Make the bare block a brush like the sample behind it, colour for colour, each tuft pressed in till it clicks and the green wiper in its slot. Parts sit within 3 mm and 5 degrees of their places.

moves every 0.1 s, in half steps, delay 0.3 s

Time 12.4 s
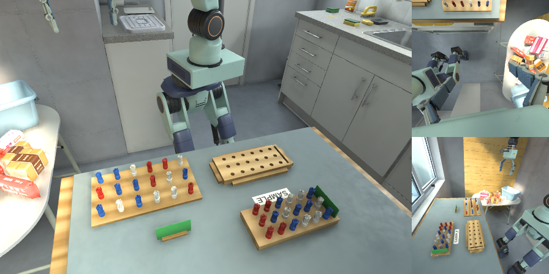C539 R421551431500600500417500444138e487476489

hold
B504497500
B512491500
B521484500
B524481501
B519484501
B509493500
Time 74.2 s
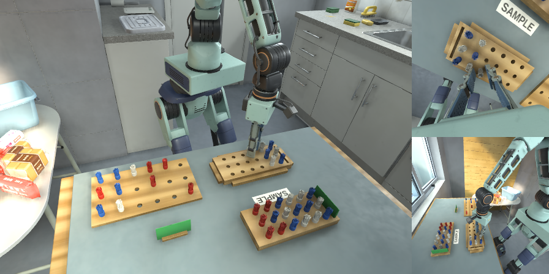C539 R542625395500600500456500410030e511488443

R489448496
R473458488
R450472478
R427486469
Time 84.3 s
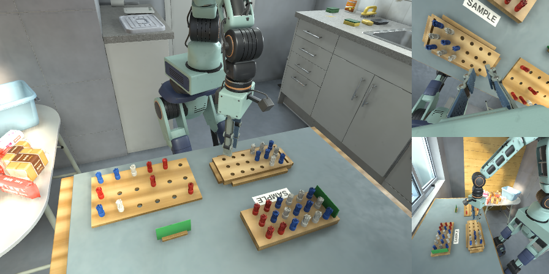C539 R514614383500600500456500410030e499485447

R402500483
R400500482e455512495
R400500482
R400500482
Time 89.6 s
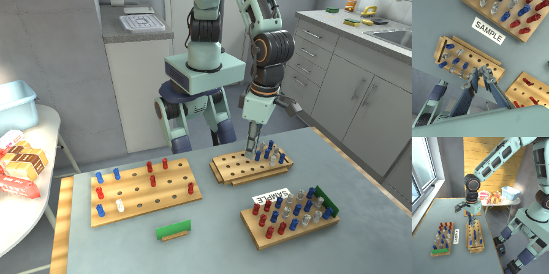C539 R540614380499600500456500410013e509489441

R510524500
R502530499
R500530500
R500528500
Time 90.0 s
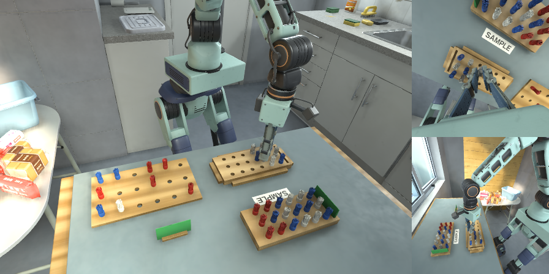C539 R547618380500600500456500410013e512491438

R500524500
R500518500
hold
R500504500
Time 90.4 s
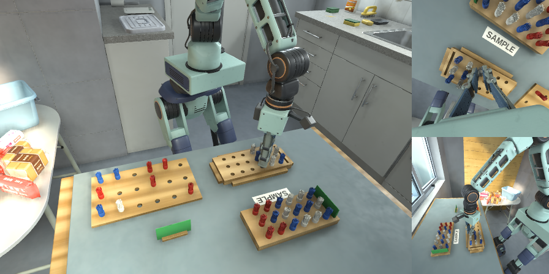C539 R547624380500600500456500410013e513494435

hold
hold
R500516500
R500528500
R500534500
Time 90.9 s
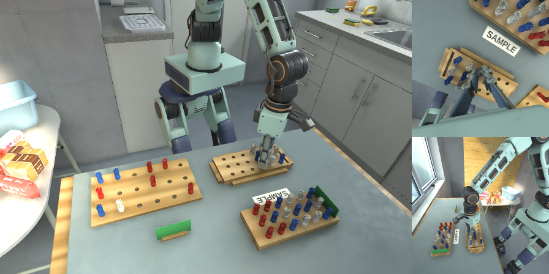C539 R547624380500600500456500410013e513494435

hold
R500520500
R500508500
R500506500
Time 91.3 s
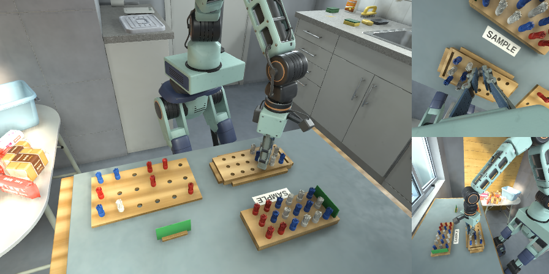C539 R547624380500600500456500410013e513495434

hold
hold
R500504500500500500517
hold
hold
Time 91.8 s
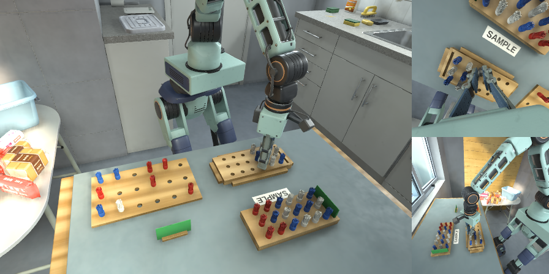C539 R547624380500600500456500410013e513494435

hold
R500500500
hold
R500486500
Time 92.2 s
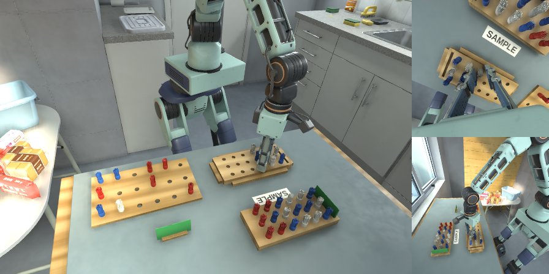C539 R547625380500600500456500410030e513494435

R500458500
R489446499
R472456497
R445474492
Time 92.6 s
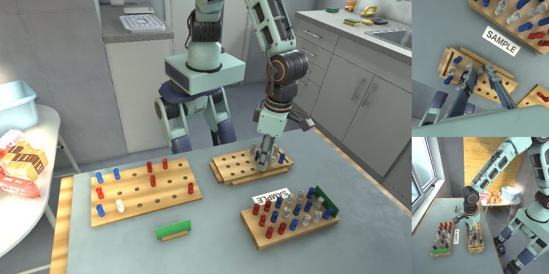C539 R547621380500600500456500410030e512493437

R417486489
R402494488
R397498489
R397500489
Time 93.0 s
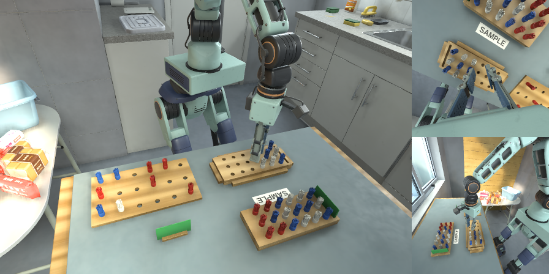C539 R535614379500600500456500410030e506489441

R397502489
R399502488
R399500488
R399500488
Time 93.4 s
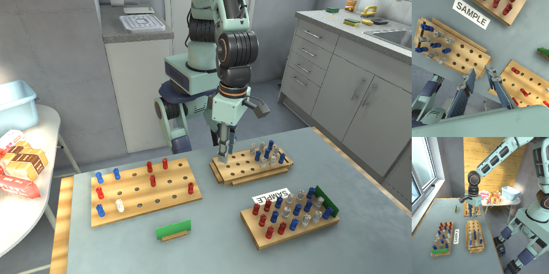C539 R510614376500600500456500410030e497488443

R399500488e455508498
R398500487e453510499
R396500488
R402500488
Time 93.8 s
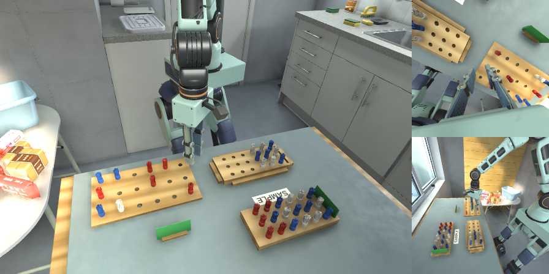C539 R487614374501600500456500410030e488489443

R399500488
R399502488
R396500488
R407506489
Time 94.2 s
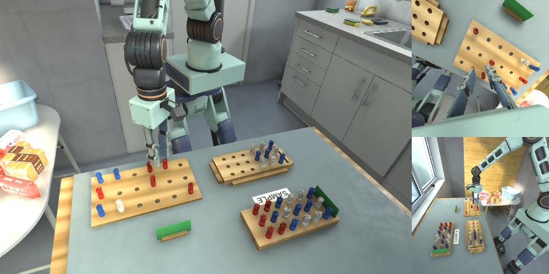C539 R468614372501600500456501410030e478492442

R425516493
R447522494
R468522495
R483516498
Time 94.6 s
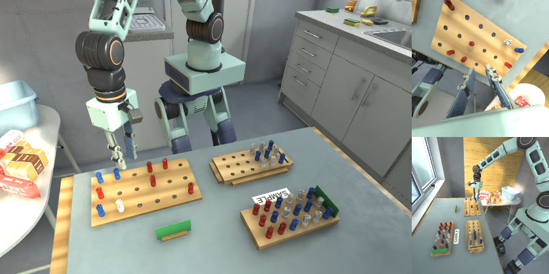C539 R448615370501600500456501410030e469498440

hold
hold
hold
hold
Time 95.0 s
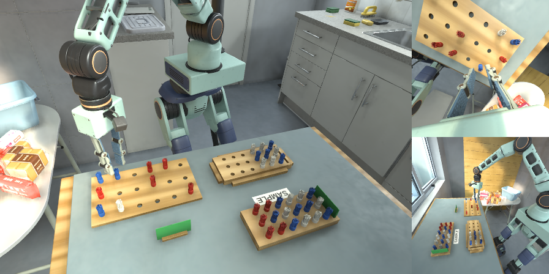C539 R443619369500600500456500410030e467500439

R502522499
R502540499
R500540500
R500526500
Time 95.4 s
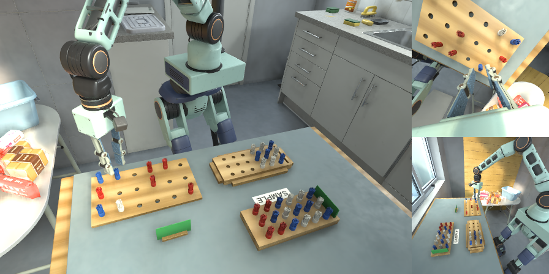C539 R444622369500600500456500410030e467501438

R500514500
R500506500
hold
hold
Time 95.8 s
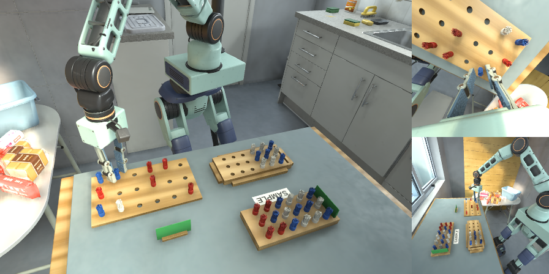C539 R444627369500600500456500410030e465504436

R499500498500500500470
hold
R500500500
hold
hold
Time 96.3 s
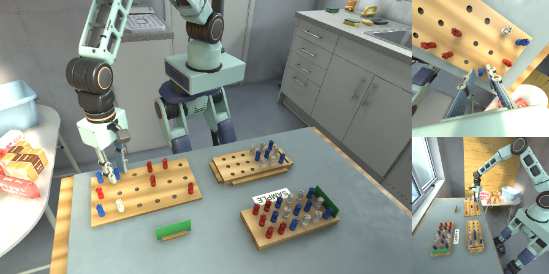C539 R444627369500600500456500410028e465504436

hold
hold
hold
R500470500
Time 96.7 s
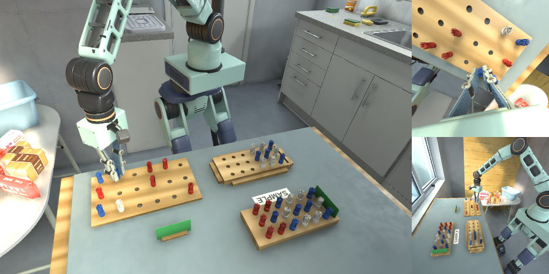C539 R444627369500600500456500410013e465504436

R503442500
R518438504
R539452505
R571470505
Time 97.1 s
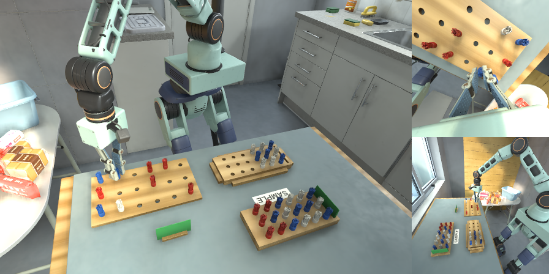C539 R443623369500600500456500410013e467501438

R596484508
R607496510
R608500511
R606500511500500500500
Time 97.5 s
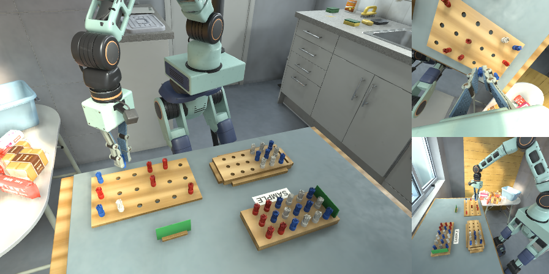C539 R458613370500600500456500410013e475494442

R607500510
R607500510
R604500509
R606500511e533496500
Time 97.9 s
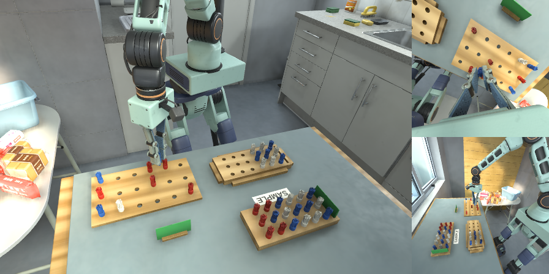C539 R479613372499600500456499410013e485490443

R606500511
R606500511
R607500510
R606500508
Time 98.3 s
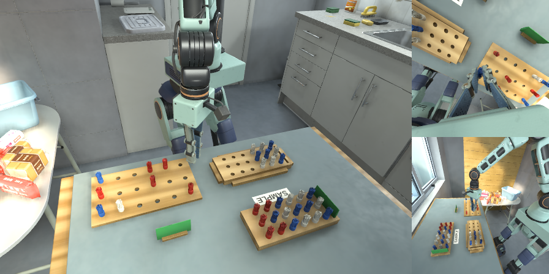C539 R502613374499600500456499410013e494489443

R601500509
R589504509
R570508508
R545514505
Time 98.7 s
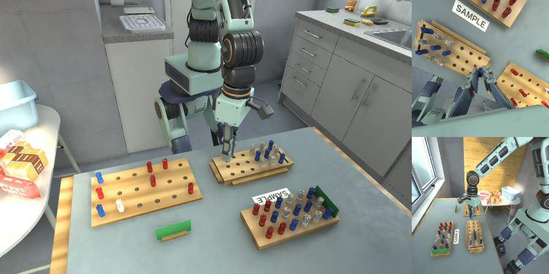C539 R528613376499600500456499410013e503489441

R524518501
R510524500
R502528499
R500530500
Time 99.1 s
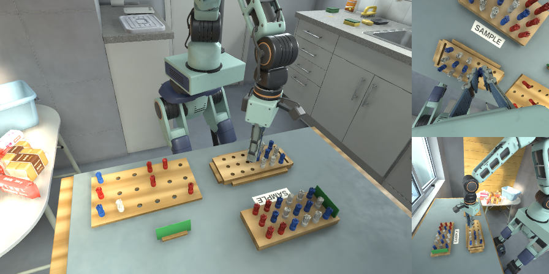C539 R539616378499600500456500410013e508491439

R500528500
R500524500
R498518501
hold
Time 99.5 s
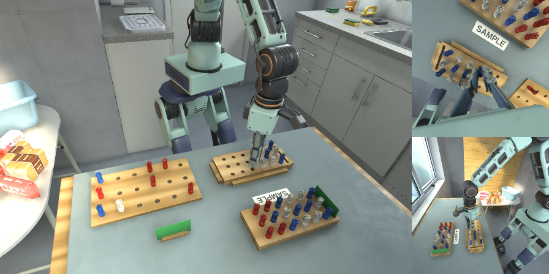C539 R539622378499600500456500410013e509493435

R500502500
hold
hold
R500504500
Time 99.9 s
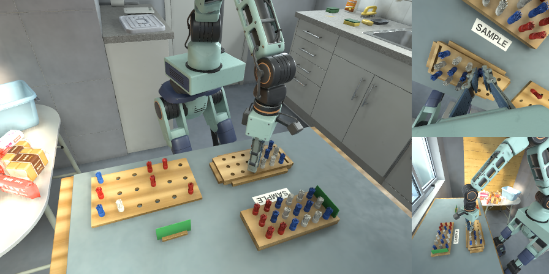C539 R539625378499600500456500410013e510494434

R500506500
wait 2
R500518500
R500528500
R500532500502500499500
R500532500
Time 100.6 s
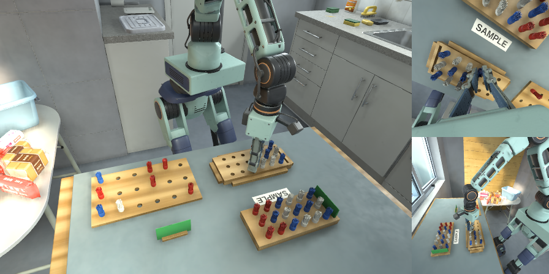C539 R539625378499600499456499410013e510495434

R500520500
R500508500
R500506500
R500504500
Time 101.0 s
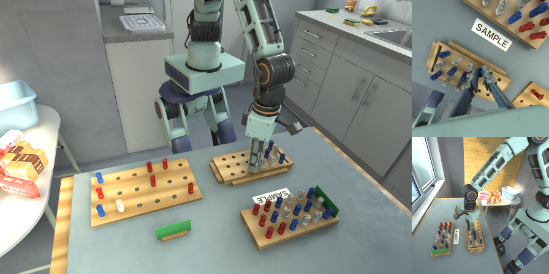C539 R539625378500600500456500410013e509495434

hold
hold
R500504500500500500517
hold
hold
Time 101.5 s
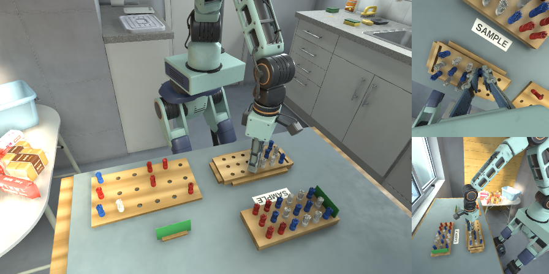C539 R539625378500600500456500410013e509495434

hold
hold
hold
R500484500
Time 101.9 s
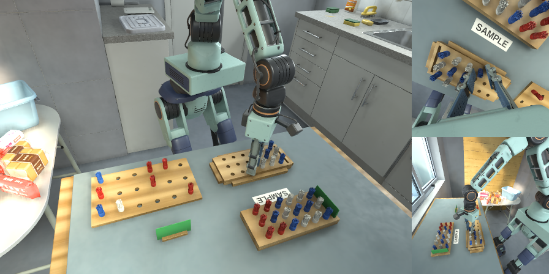C539 R539626378500600500456500410030e509495434

R500456500
R491444495
R473454488
R447472478
R422486470
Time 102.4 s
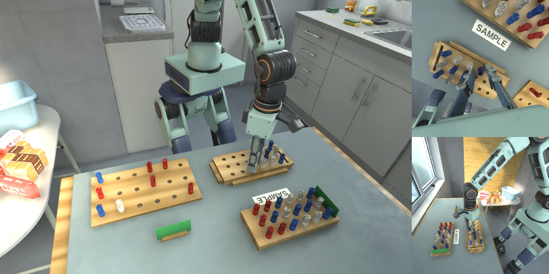C539 R539618377500600500456500410030e508492438

R406494462
R405500460
R403502462
R403500462
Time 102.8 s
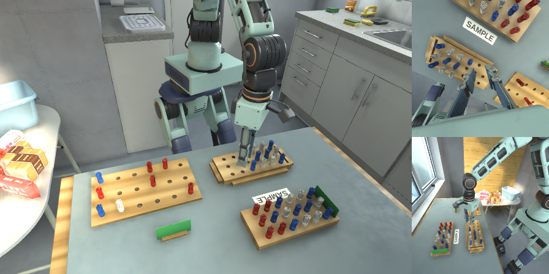C539 R523614371500600500456500410030e501491438

R405500460
R406500462e455520485
R403500462e454522483
R403500462e458524482
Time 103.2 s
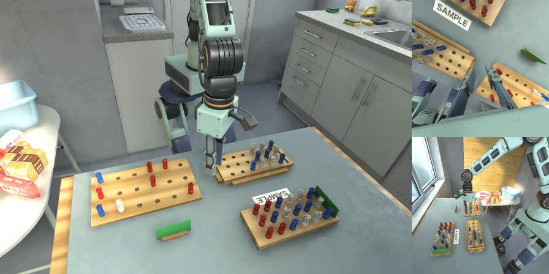C539 R504614364501600500456501410030e492495435

R406502462e461528483
R405500460e460532481
R402500460e461536480
R405500460e463540479
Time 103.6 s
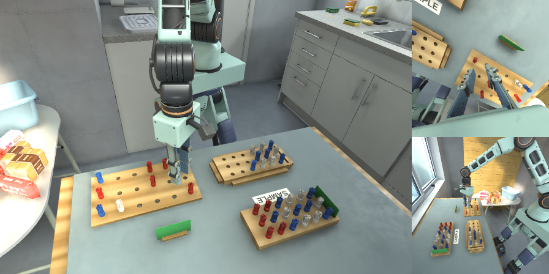C539 R484614356501600501456501410030e482500431

R414506466e464542480
R428516470
R450522478
R469522486
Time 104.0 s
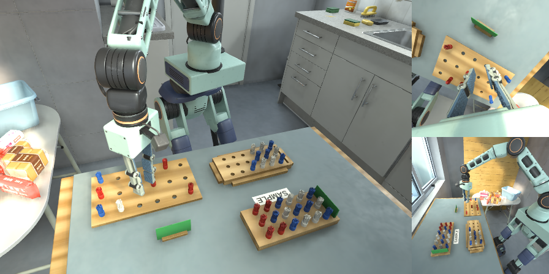C539 R462614347501600501456501410030e473510426

R487516493
hold
hold
hold
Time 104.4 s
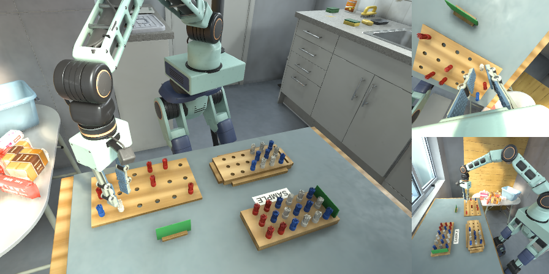C539 R453618343501600501456501410030e470516423

hold
R500522500
R500540500
R500540500
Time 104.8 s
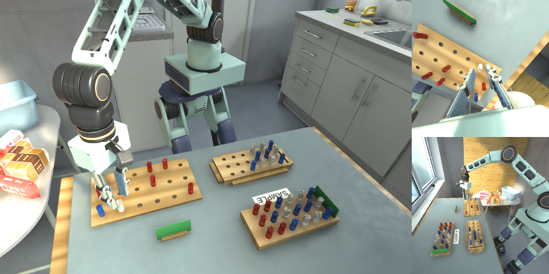C539 R452619343500600500456500410030e470516423

R500526500
R501514502
R500506500
hold
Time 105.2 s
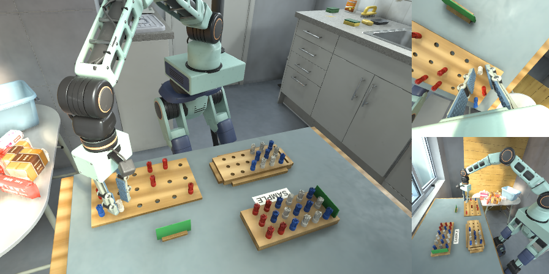C539 R452626343500600500456501410030e469519421

R498500501498500501470
hold
R500500500
hold
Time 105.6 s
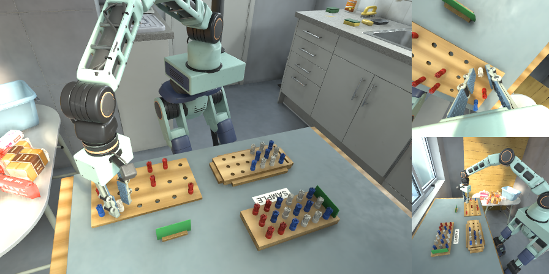C539 R452627343500600500456500410027e469519421

hold
hold
hold
hold
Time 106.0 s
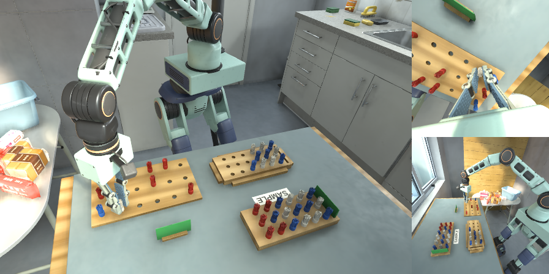C539 R452627343500600500456500410013e470519421

R500472500
R503444500
R515436509
R535450518
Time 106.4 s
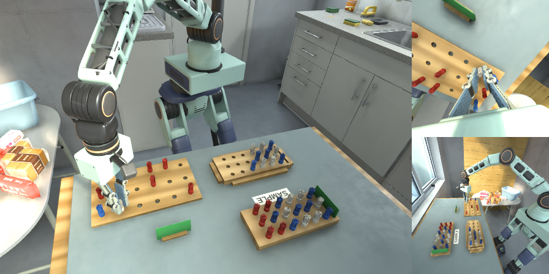C539 R452625343500600500456500410013e470518422

R563470532
R585484543
R593494547
R593498547
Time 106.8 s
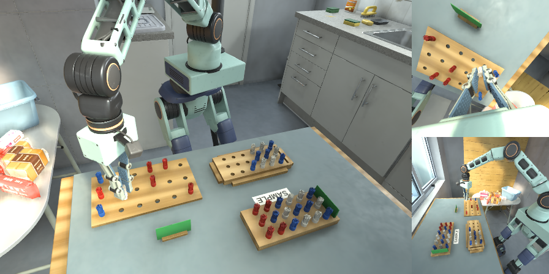C539 R462614348500600499456499410013e474508427

R593500547
R594500548
R594500548
R593500547
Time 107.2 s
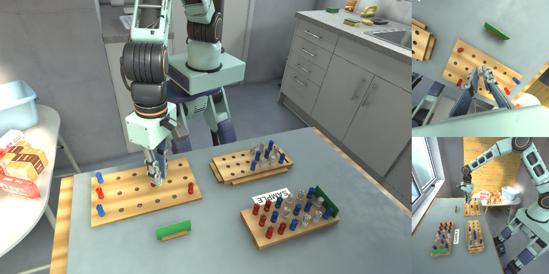C539 R480613357499600499456499410013e483498433

R593500547
R593500547
R594500548e529484518
R593500547e528486516
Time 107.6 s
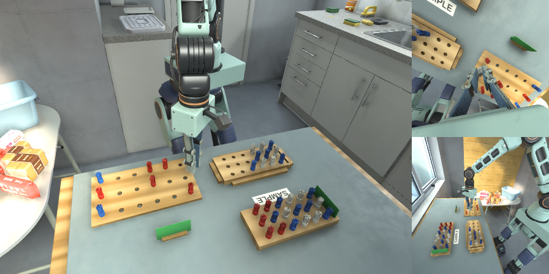C539 R504613369499600499456499410013e493491439

R592502549e535488516
R591500548502500499500
R577502539
R560508531
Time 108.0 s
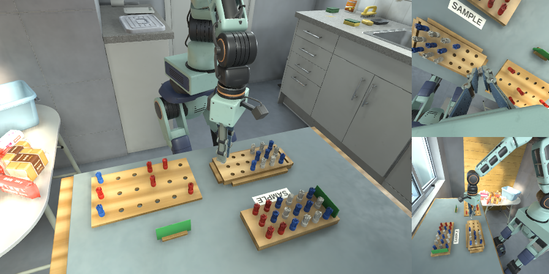C539 R522613378499600499456499410013e500488443

R539514520
R521518511
R508526504
R503530500
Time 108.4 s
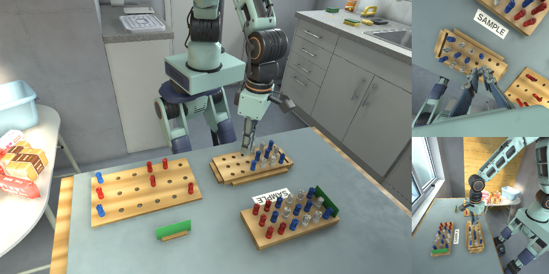C539 R535615385499600500456499410013e506487444

R500530500
R500526500
R500522500
R500518500
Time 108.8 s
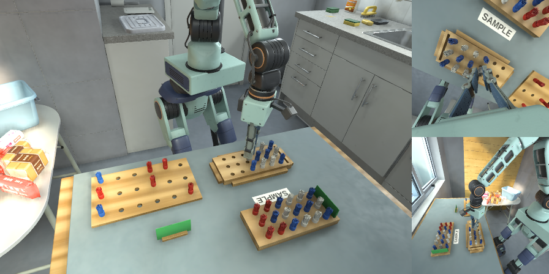C539 R536621385500600500456500410013e507489441

hold
R499506498
hold
hold
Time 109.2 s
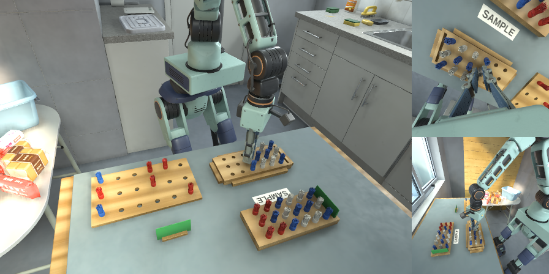C539 R537624385500600500456500410013e508491439

R500518500
R500528500
R500532500
hold
R500520500
R500508500
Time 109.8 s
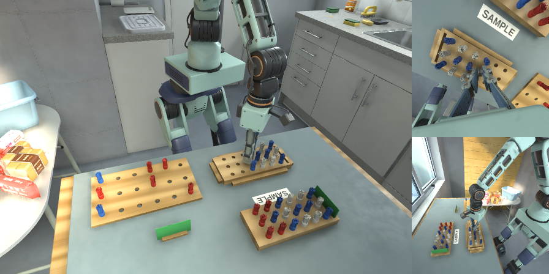C539 R536624385500600499456499410013e508491438

R500506500
R500504500
hold
hold
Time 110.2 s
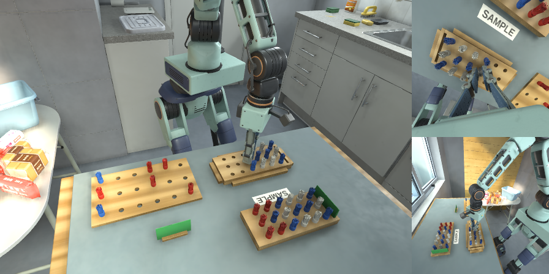C539 R536624385500600500456500410013e508491439

R500504500500500500517
hold
hold
hold
hold
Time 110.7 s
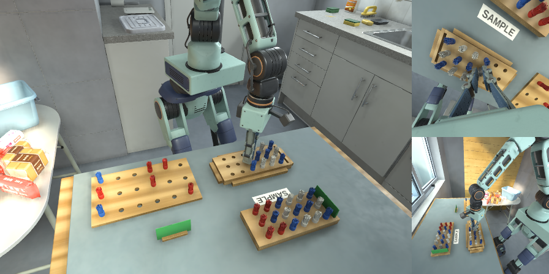C539 R536625385500600500456500410020e508491439

hold
R500486500
R500460500
R490448497
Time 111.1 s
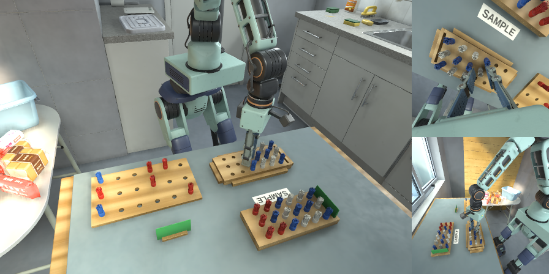C539 R536625385500600500456500410030e508491439

R471458495
R444474488
R418486483
R401494481
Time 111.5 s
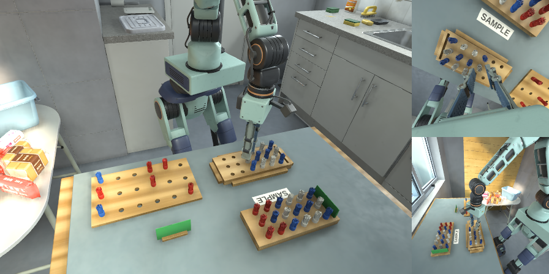C539 R534616385500600500456499410030e506487444

R398500481
R399500478
R399500478
R397502479
